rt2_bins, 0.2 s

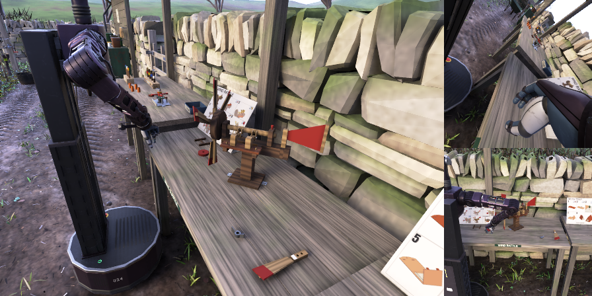R 253 -232 144, 20 -4 -98, 22 98 0, 32, tips 13 17 104, 20 62 105, 5 62 105, -8 34 55, -18 33 50. Base. Camera 204 -1263 617, 31 84 -44, 94 -33 3

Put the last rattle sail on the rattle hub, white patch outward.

0 128 128 128 128 128 128 154 128 128 128 128 128 128 128 128 128 128 128 128 128 128 128 137 87 128
